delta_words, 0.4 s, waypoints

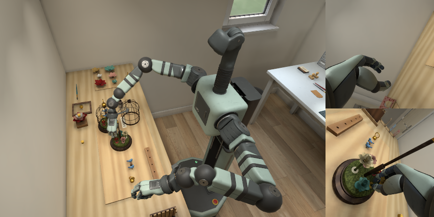R -253 1042 789, 0 100 0, -3 0 -100, 2, tips 12 32 105, 20 47 105, 5 47 105, -8 34 55. L -53 810 326, -39 91 -15, 92 40 1, 32, tips 12 -17 104, 20 -62 105, 6 -62 105, -8 -33 55. Base. Camera 1113, 3 71 70, 100 -4 0

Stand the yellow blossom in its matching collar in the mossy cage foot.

R right 0 tipaway 0 open 2t501498500i500501500m500502500r500500500 L right 0 open 1t500500500i500500500m500500500r500500500 B500500500
